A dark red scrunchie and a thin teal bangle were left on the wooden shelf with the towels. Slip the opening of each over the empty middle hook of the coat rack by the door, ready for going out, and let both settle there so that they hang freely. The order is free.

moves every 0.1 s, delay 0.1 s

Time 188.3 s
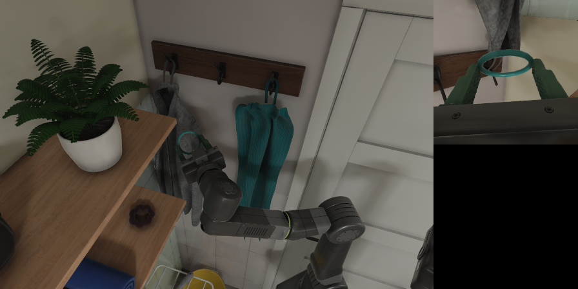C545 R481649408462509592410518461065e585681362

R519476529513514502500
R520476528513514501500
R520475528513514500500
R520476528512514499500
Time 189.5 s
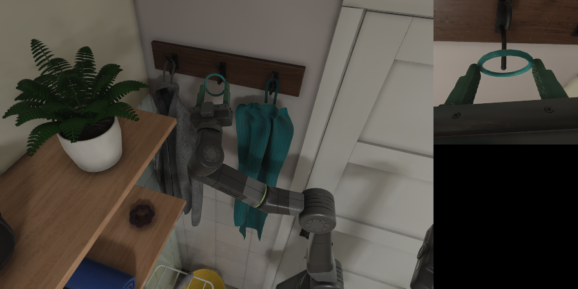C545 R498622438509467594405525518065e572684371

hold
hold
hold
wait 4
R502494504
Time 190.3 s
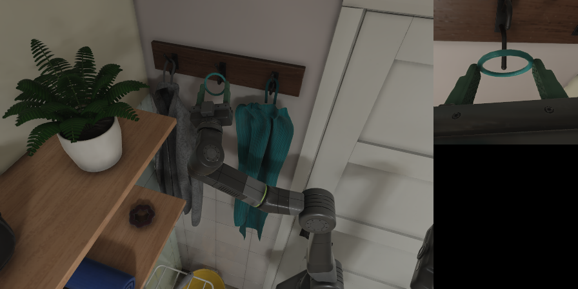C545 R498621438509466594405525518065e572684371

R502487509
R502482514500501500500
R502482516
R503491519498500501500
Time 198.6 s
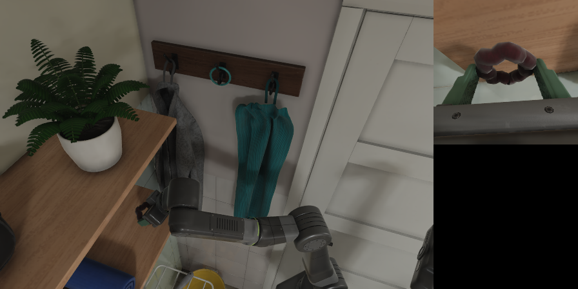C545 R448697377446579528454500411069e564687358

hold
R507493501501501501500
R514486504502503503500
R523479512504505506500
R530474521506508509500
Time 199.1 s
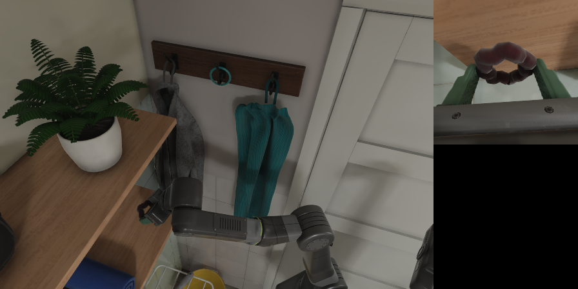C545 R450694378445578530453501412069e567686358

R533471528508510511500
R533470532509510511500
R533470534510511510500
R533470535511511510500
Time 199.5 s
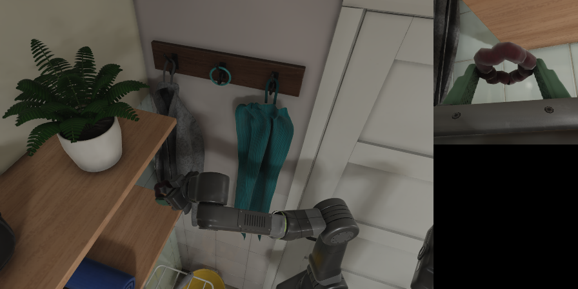C545 R464682389439564546441502419069e583681361

R534469535512511510500
R535468535512511509500
R535467534512511508500
R534467535512512508500
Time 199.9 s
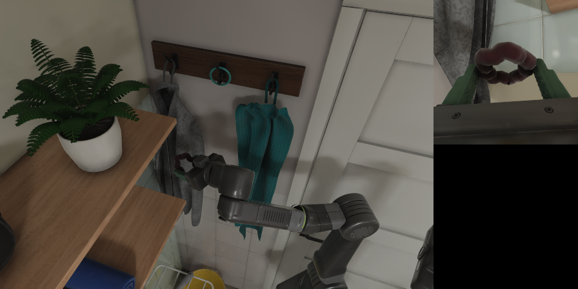C545 R478669404440546566428506431069e596679364

R533466534513512507500
R533465533513511506500
R530464530513512506500
R526464528514512506500
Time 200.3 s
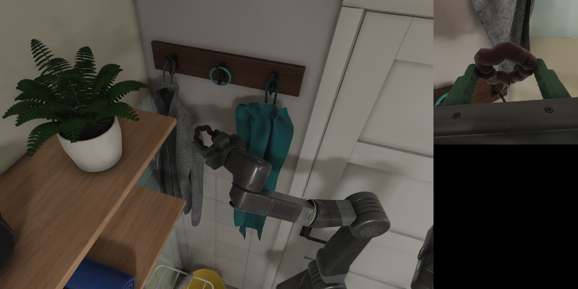C545 R493654419449526582417509446069e603679364

R519465524514512504500
R514465521513513504500
R507466517513513503500
R501467513514513502500
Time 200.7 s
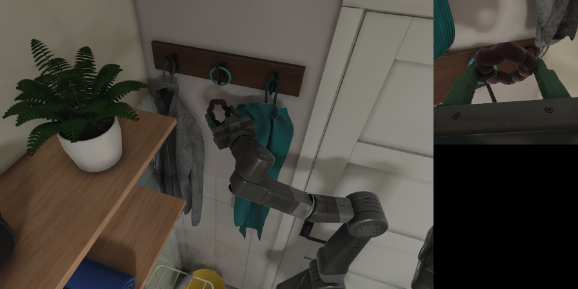C545 R502638429465505593407512464069e601679365

R496468510514513502500
R492468508513514501500
R490468507513514500500
R488469508512513500500
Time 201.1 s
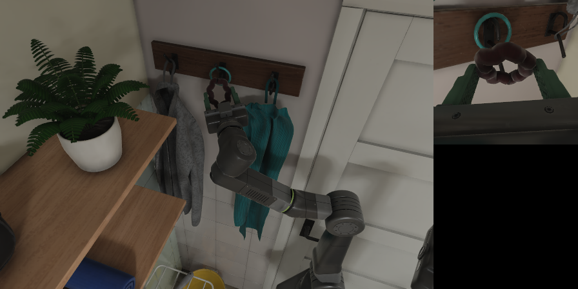C545 R501623434484485598402515486069e585681367

R491472512510511500500
R494476516508508499500
R501484519505505500500
R506493520
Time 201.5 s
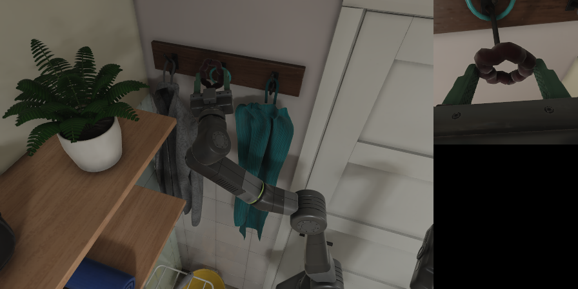C545 R496611439500470596401516505069e564687372

R508499518500500500500
R508504516498500500500
R506510513496500500500
R504514510495500501500
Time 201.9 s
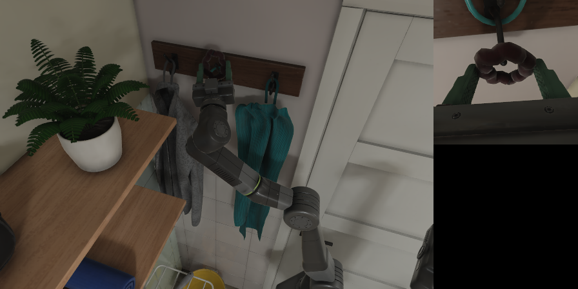C545 R498610447502470595402516507069e563688375

R505515509495500501500
R506515509494500501500
R506514508494500501500
R504512506495500501500
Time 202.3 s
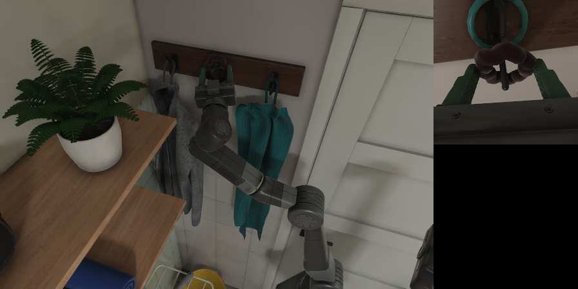C545 R500617452502478597401515506069e566686375

R503507503
hold
hold
hold
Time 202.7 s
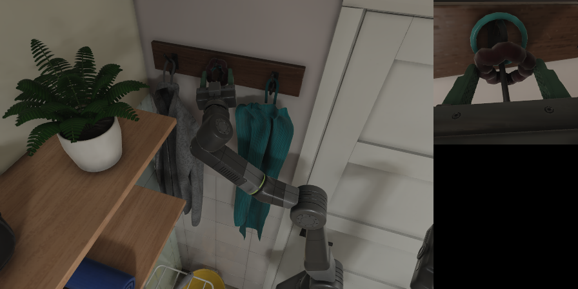C545 R500621453502482598401515505069e568686375

hold
R502499500500500500527
hold
hold
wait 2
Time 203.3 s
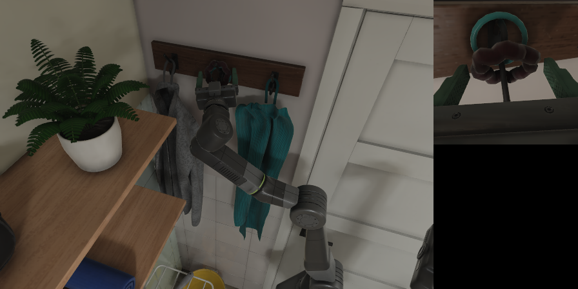C545 R500620453502482598401515505096e568686375

hold
R503500499
R502501494
R502502487
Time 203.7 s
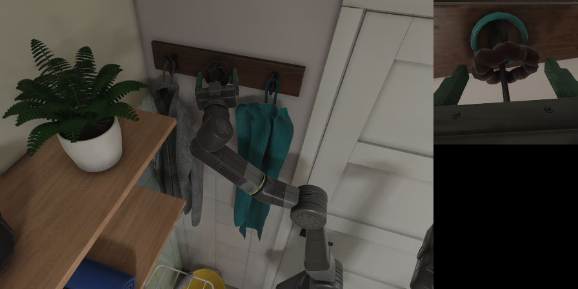C545 R500621453502482598401515505096e568686375

R503505480
R506509475
R509513474
R510515476
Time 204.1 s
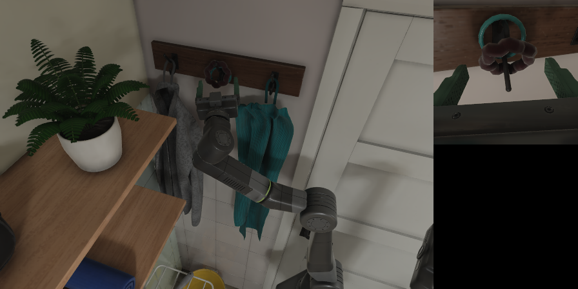C545 R501624444502482598401515505096e573684372

R509515479
R508513483
R507510487
R505507491
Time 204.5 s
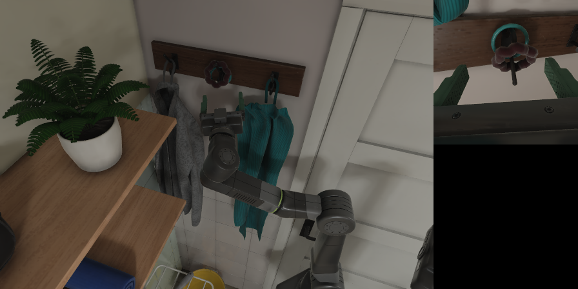C545 R504630435502482598401515505096e583681368

R503504496
R502501500
hold
hold
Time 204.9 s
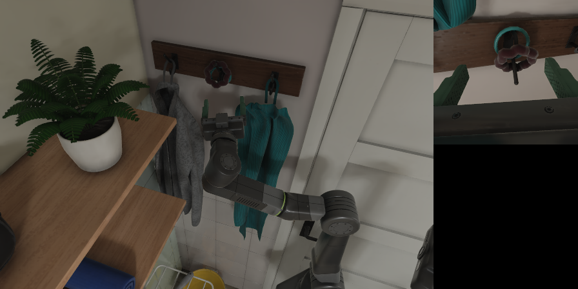C545 R505632433502482598401515505096e585681367

hold
hold
hold
hold
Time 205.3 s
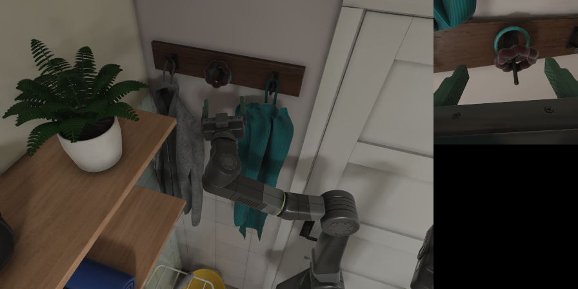C545 R505632433502482598401515505096e585681367

hold
hold
hold
hold
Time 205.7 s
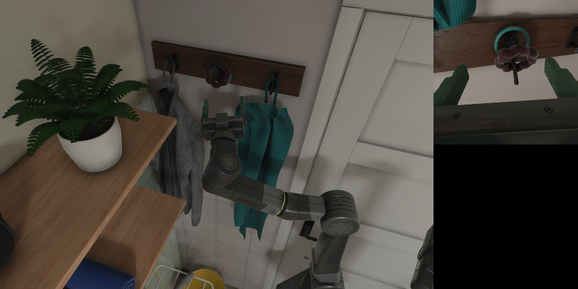C545 R505632433502482598401515505096e585681367

done
